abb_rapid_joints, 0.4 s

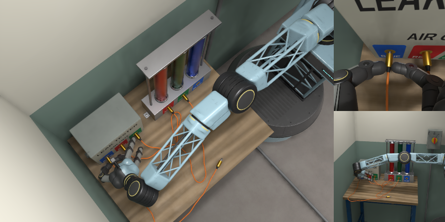R joints 5 85 28 26 104 -78 23, 1031 -173 52, 8 -70 -71, -99 0 -11, 8, tips 0 -18 158, 30 126 156, 0 14 162, -30 127 155. Torso joints 475. Base. Camera 994 129 1448, -19 -22 -96, -75 66 0
MoveAbsJ [4.7,85.3,28.5,26.0,104.1,-78.3,23.0], vmax, fine, tool0;
g_MoveTo 8.4;
Set_thumb [0.0,-17.7,158.3];
Set_index [30.3,125.9,155.9];
Set_middle [0.0,14.0,161.5];
Set_ring [-30.3,126.9,154.7];
Set_torso [474.7];
Set_base [0.0,0.0,0.0];

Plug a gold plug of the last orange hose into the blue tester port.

MoveAbsJ [5.4,85.5,31.1,25.3,106.6,-78.0,24.6], vmax, fine, tool0;
g_MoveTo 17.2;
Set_thumb [0.0,-21.3,158.4];
Set_index [30.3,124.9,156.9];
Set_middle [0.0,18.6,160.5];
Set_ring [-30.3,126.6,155.0];
